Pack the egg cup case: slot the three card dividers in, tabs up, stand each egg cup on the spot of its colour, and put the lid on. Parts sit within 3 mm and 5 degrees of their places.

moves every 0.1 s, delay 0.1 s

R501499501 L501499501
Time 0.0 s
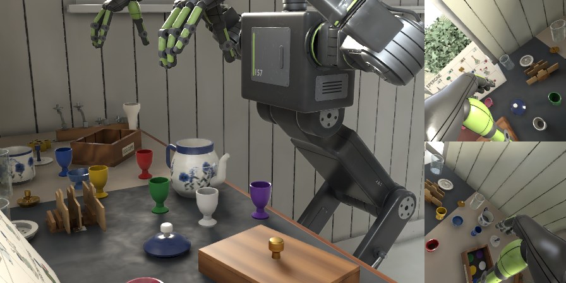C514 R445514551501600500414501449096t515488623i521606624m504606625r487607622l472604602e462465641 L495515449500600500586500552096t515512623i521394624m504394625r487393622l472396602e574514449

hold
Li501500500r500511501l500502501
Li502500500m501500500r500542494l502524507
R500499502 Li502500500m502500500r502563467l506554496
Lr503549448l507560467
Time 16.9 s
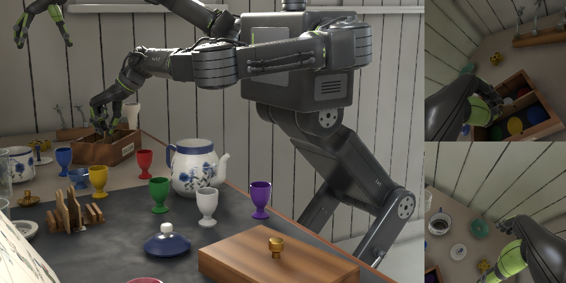C514 R393515564500600500406500466096t515488623i521606624m504606625r487607622l472604602e454476639 L427573569492600501597508479000t514460624i524447625m506446625r490457555l478458551e502524502

L501488500t500502500i500498500m500498500
L502480497t500504500i500496500m500496500
L508474486t500505500i500493500m500494500r500501502l500501501e504485486
L513471473r500504504l501503503e510482473
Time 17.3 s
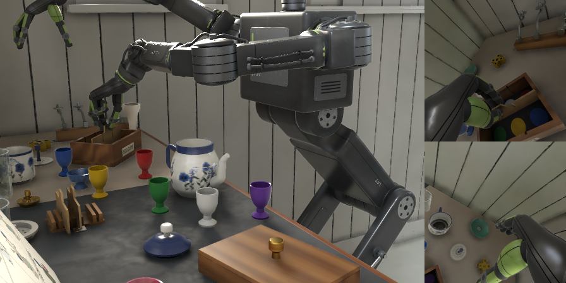C514 R393515564501600500406501466096t515488623i521606624m504606625r487607622l472604602e454476639 L428567568492600501597508479005t514464624i524444625m506443625r490457556l478458551e502521501

L517471464t501503500i500497500r500501505l501502505
L520474459500499499500t501501500r500501503
L520477457500499498500r500499504l500500502
L520478456r500500504l500500502
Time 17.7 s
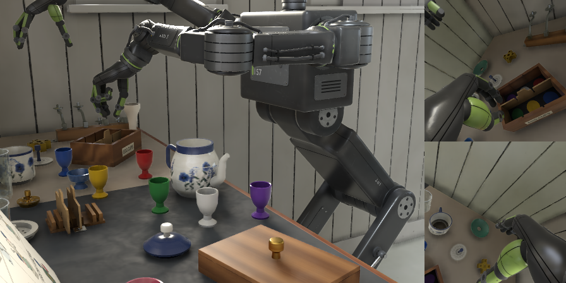C514 R393515564500600500406500466096t515488623i521606624m504606625r487607622l472604602e454476639 L435556552492600501598508480013t515467625i524440625m506439626r490459561l479461556e508515487

L521482456499500498500e527490465
L522486454l500500502e529492467
L522489453500499499500r500500502e532495468
L522493453500499499500l501500502
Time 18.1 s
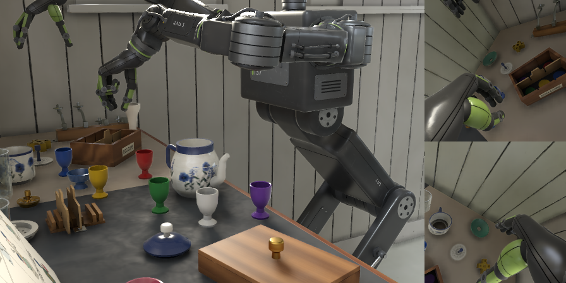C514 R393515564501600500406501466096t515488623i521606624m504606625r487607622l472604602e454476639 L444549533494600501598506480013t515467625i524440625m506439626r490459564l478461558e520511472

L522494453r500501501
L523498453500500498500
L522499452500499498500
L522499452499499498500
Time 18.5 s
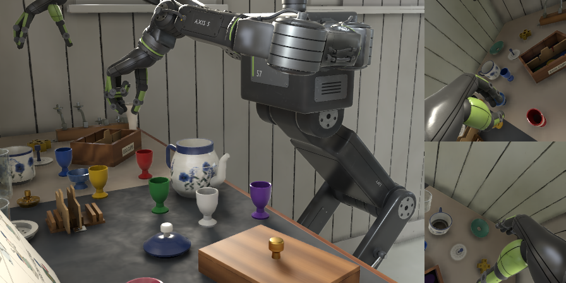C514 R393515564500600500406500466096t515488623i521606624m504606625r487607622l472604602e454476639 L454548512495600501598505481013t515467625i524440625m506439626r490460566l479461560e536512460

L522499453e537501483
L522499453500500499500e538501485
L522499453500499499500e537502488
L522500453500499498500e534502491
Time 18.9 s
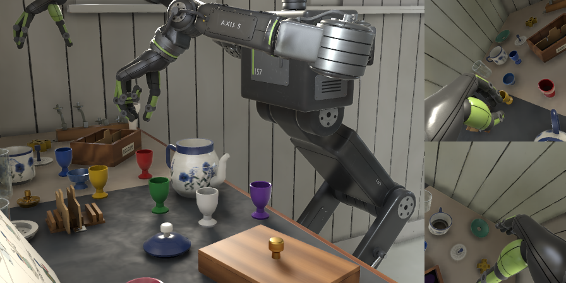C514 R393515564500600500406500466096t515488623i521606624m504606625r487607622l472604602e454476639 L462547494497600500598503482013t515467625i524440625m506439626r490460566l479461560e553513452

L522500453
L522498453499500499500
L522499452499499499500
L521499454500499499500
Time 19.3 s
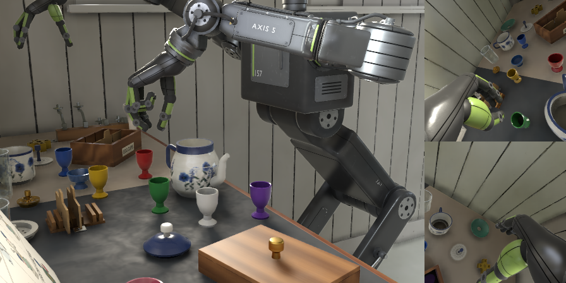C514 R393515564500600500406500466096t515488623i521606624m504606625r487607622l472604602e454476639 L474548471499600500598501483013t515467625i524440625m506439626r490460566l479461560e568514449

L519499458
L516499465
L510499480
L504499495
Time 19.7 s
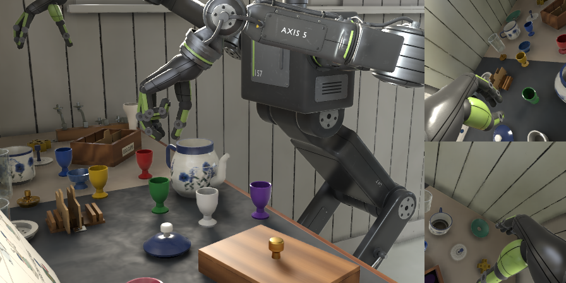C514 R393515564500600500406500466096t515488623i521606624m504606625r487607622l472604602e454476639 L481548454500600501599501484013t515467625i524440625m506439626r490460566l479461560e577516448

hold
hold
hold
hold
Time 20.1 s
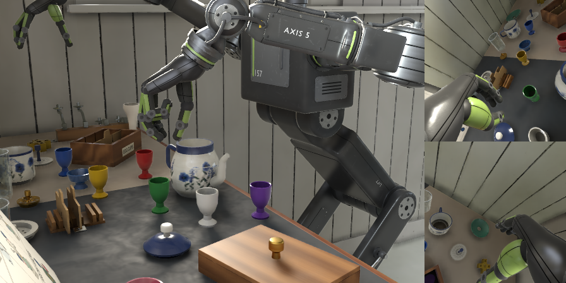C514 R393515564500600500406500466096t515488623i521606624m504606625r487607622l472604602e454476639 L482548453500600500599500483013t515467625i524440625m506439626r490460566l479461560e578516448

L500499502
hold
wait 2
B500502501
B500510502
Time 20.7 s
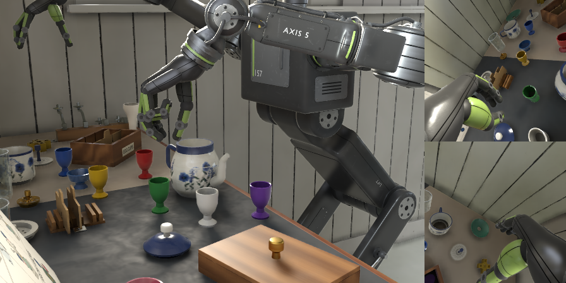C514 R393515564500600500406500466096t515488623i521606624m504606625r487607622l472604602e454476639 L482548454500600500599500483013t515467625i524440625m506439626r490460566l479461560e578516448

B499520505
L503500497500500500500 B498531507
R505497495500500501500 B497540510
R504497497 B497548512
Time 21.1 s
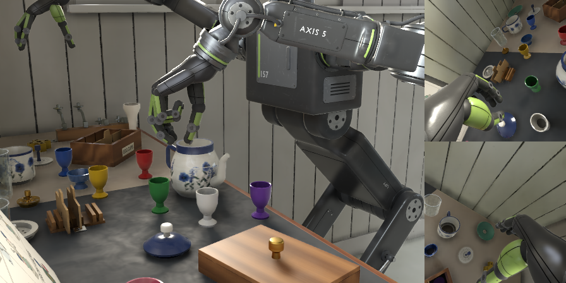C514 R399515553501600500407501464096t515488623i521606624m504606625r487607622l472604602e458476631 L489547445500600500599500485013t515467625i524440625m506439626r490460566l479461560e584516442

B497553513
B496558514
B496560515
B496561515
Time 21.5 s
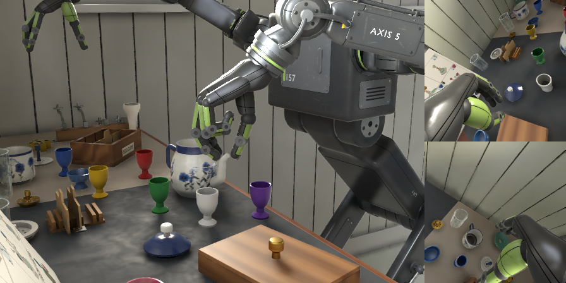C514 R414515527500600500408500460096t515488623i521606624m504606625r487607622l472604602e469476609 L508548422500600500599500489013t515467625i524440625m506439626r490460566l479461560e602516425

R502498500 B496560515
B496557514
B497552513
B498545511
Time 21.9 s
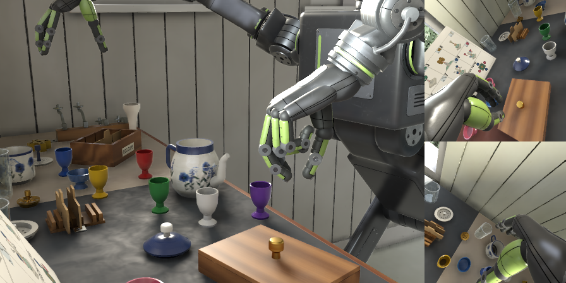C514 R432515499500600500410500456096t515488623i521606624m504606625r487607622l472604602e483476583 L531548398500600500600500494013t515467625i524440625m506439626r490460566l479461560e625516405

B498537509
B498528507
B499518505
B500508502
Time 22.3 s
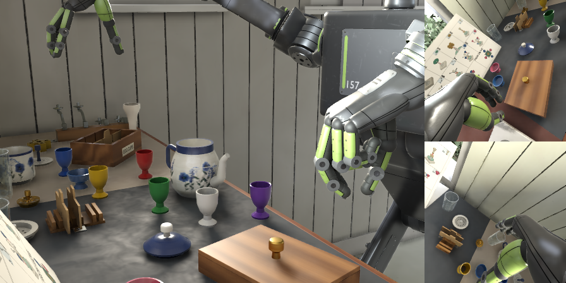C514 R442515483500600500411500454096t515488623i521606624m504606625r487607622l472604602e492477568 L544548385500600500600500496013t515467625i524440625m506439626r490460566l479461560e639516393

hold
hold
hold
hold
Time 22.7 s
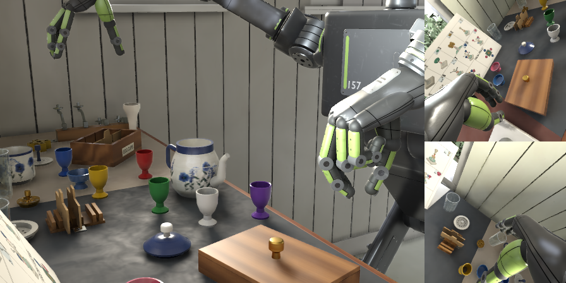C514 R442515483500600500411500454096t515488623i521606624m504606625r487607622l472604602e493477566 L544547385500600500600500496013t515467625i524440625m506439626r490460566l479461560e640516392

hold
hold
hold
hold
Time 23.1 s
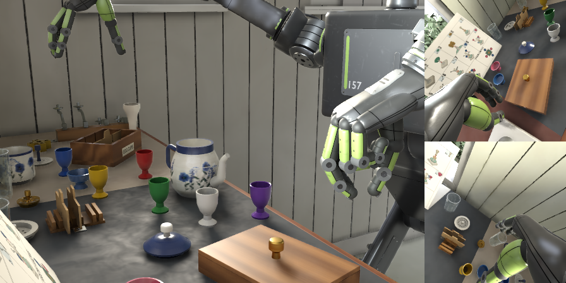C514 R443515482500600500411500454096t515488623i521606624m504606625r487607622l472604602e493476565 L544548385500600500600500496013t515467625i524440625m506439626r490460566l479461560e641516392

hold
Rr500499500
Ri501500500m501500500r500482501l500495503
Ri502500500r501452490l503467506
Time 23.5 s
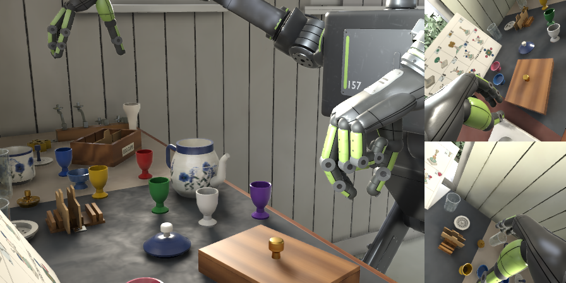C514 R442515482500600500411500454096t515488623i521606624m504606625r487605622l472604602e493476565 L544548385500600500600500496013t515467625i524440625m506439626r490460566l479461560e641516392

Ri502500500m502500500r502439461l507440489
Rr502459450l507445459
Rr501485464l502474455
Rr501498482l501496472
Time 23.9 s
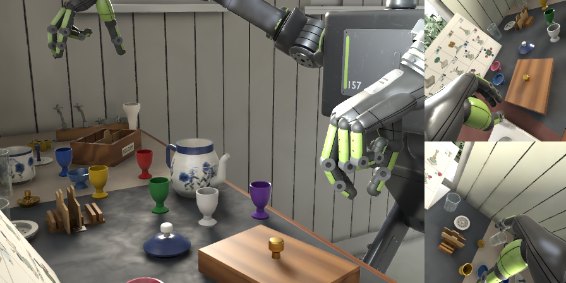C514 R443515482500600500411500454096t515488623i523605624m506606625r489542585l478542589e493476565 L544548385500600500600500496013t515467625i524440625m506439626r490460566l479461560e641516392

Rl500501491
R500499499t500504501i500494501m500495500r500500495l501500496 L501497501
R497499488t500512501i500485501m500488500 L501486501
R492499474t500512501i500486501m500488500 L500474500
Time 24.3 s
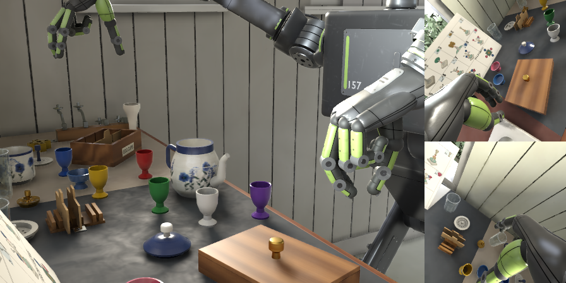C514 R442515482500600500411500454096t515491624i523601625m506603625r490540566l479539560e493476565 L544547385500600500600500496013t515467625i524440625m506439626r490460566l479461560e641516392

R487502462t500513500i501489500m500488500 L499467499
R485507457t500512500i501489500m500488500 L498466499
R488522463t500513500i500490500m500488500 L499477499
R491538474t500512500i500489500m500488500e496516472 L500491501
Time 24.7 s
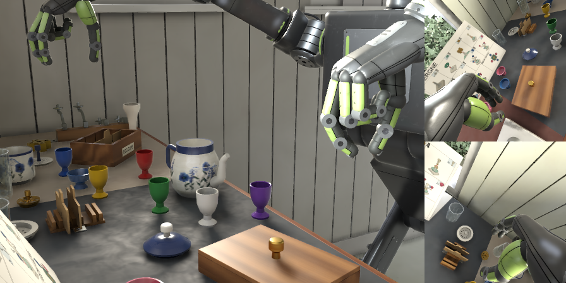C514 R437518465500600500411500454062t515508624i524583626m506586625r490540566l479539559e492478548 L544534384500600500600500496013t515467625i524440625m506439626r490460566l479461560e637512392

R494547485t500511500i500488500m500488500e494518484
R496550490t500510500i500487500m500488500e493520489
R497552493500500500500t500509500i500487500m500488500
R497552493t500510500m500488500
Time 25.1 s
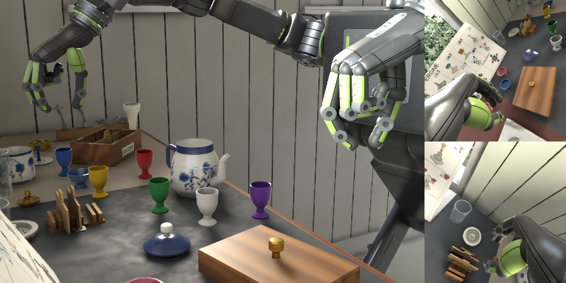C514 R434539458500600500411500454033t515522624i524568626m506571626r490540566l479539559e490486539 L544533384500600500600500496013t515467625i524440625m506439626r490460566l479461560e637511392

R497551493t500510500i500493500m500494500
R498549494t500509500m500494500e496523488
R499541497t500505498i499494498m500496498e498518490
R499531499t500503500i500499500m500497500
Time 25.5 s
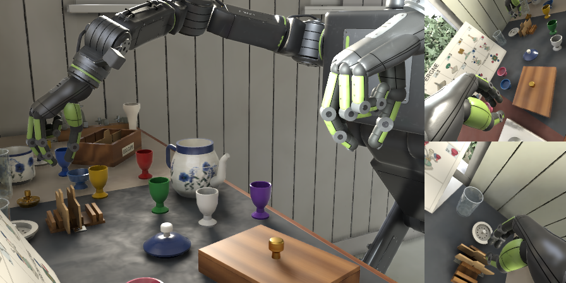C514 R433561454501600501411501453012t515533625i524559626m506560626r490540566l479539559e488496535 L544533384500600500600500496013t515467625i524440625m506439626r490460566l479461560e637511392

R500517500t500506498i499497499m500497499
Rt501513496i499494498m500494498r500500497l500500498
Rt500499500i500501500m500501500r500501500l500500501
Rt499495502l500500501
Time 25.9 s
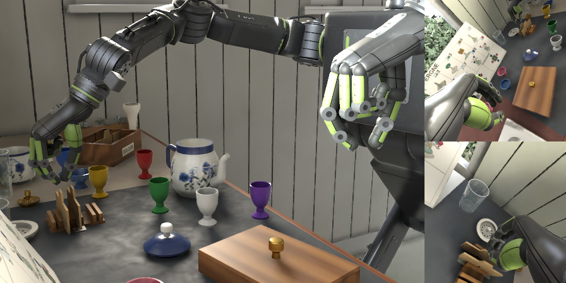C514 R433568454501600500411501454000t516542622i523554624m506555624r490540564l479539558e487500533 L544533384500600500600500496013t515467625i524440625m506439626r490460566l479461560e637512392

Rr500500502
Rt500497501
R500499502
R500499503
hold
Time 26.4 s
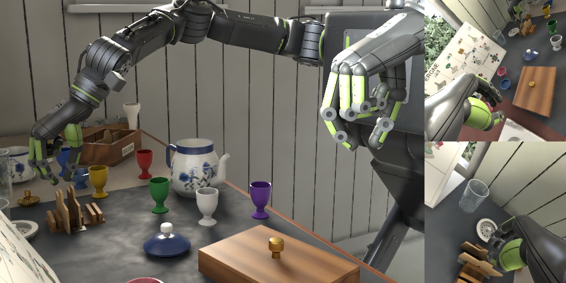C514 R433567454500600500411501454009t515535624i523558625m506559625r490540566l479539560e487500533 L544533384500600500600500496013t515467625i524440625m506439626r490460566l479461560e637512392

hold
R500499501
hold
R500501501
R499505502
R498510503
